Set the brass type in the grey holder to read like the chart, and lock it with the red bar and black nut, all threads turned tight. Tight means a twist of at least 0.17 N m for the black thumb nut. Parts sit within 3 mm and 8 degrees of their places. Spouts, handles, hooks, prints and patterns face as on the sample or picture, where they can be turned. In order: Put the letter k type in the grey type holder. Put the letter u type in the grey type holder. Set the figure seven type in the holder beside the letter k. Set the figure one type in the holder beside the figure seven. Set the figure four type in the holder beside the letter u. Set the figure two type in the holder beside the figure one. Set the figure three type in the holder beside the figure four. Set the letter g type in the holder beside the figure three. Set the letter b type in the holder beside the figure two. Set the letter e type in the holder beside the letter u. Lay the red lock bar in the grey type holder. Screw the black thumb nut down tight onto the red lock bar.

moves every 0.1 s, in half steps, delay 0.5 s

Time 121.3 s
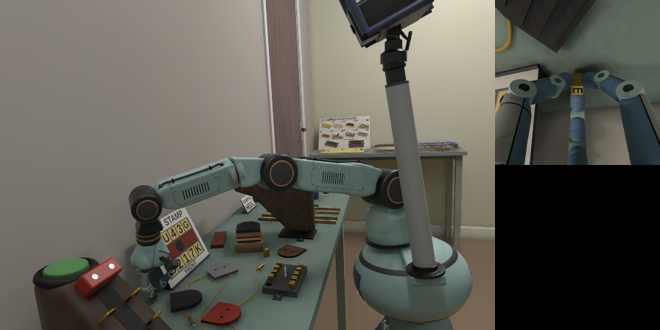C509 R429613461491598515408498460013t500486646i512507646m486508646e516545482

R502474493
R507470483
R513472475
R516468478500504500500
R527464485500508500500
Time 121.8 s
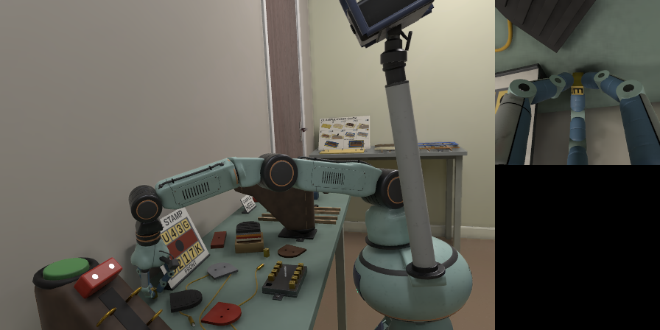C509 R429613461491598516408498460013t500486646i512507646m486509646e516545482

R557472487497520499500
R591480482496534499500
R613490480496546499500i492495495m507495496
R623494477496556499500t500507497i490494495m509494496
R623500477497560497500t500508496i489494494m510493494
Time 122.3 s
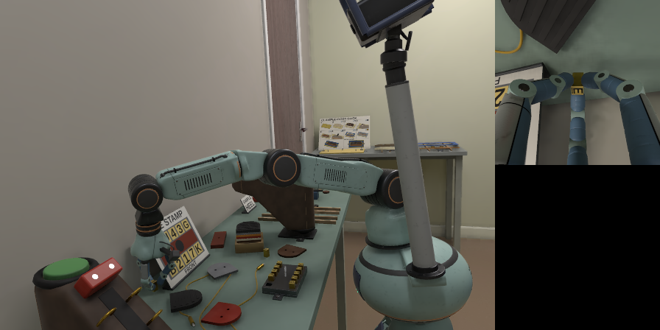C509 R432604456491598516408498462013t500486646i512507646m486509646e517542480

R622500475497560497500t500509496
R622502475497560497500
R625502476499560496500
R625506476501560496500
R618512476501554496500
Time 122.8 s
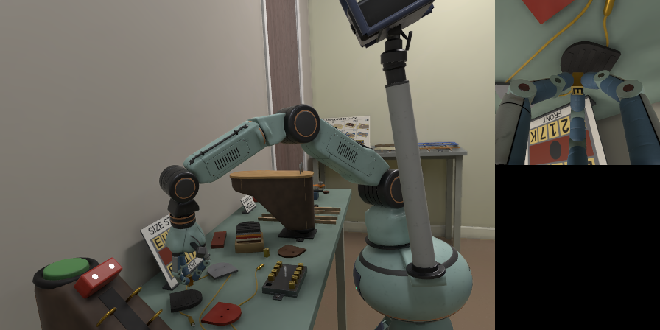C509 R459600451497599514400497501013t500486646i512507646m486508646e531514482

R595530481501536496500
R567546486501520496500
R535546491
R511536496t500507497i491494495m508494496
R503518501i492495496m507495497
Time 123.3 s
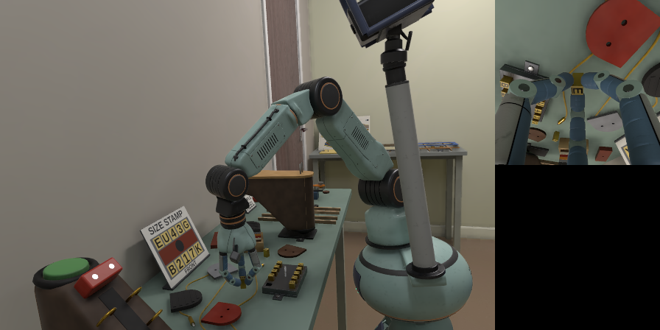C509 R493602444506599512415499553012t500486646i512507646m487508646e547499483

R501506502t500506497i493496496m506496497
R498500501500502500500
hold
R500500500500500500500
hold
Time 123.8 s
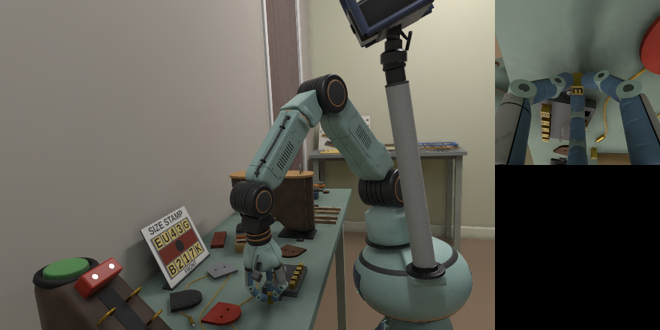C509 R505612441510599512423500564013t500486646i512506646m486508646e550497481

R500502500
R500506500
R500506500
R500504500
R500504500
R500504500
